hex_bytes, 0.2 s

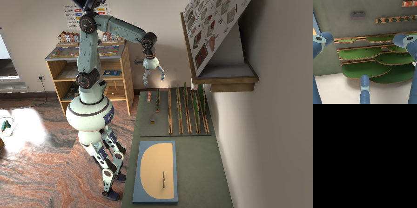R -66 719 1307, 0 99 11, 57 -10 82, 105, tips 0 -64 147, 51 30 147, -51 30 147. Base. Camera 1909, -3 57 82, 100 6 0

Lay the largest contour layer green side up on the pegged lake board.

724A0B8C377183A94963080084A8037B27D780284E7D7802800800800
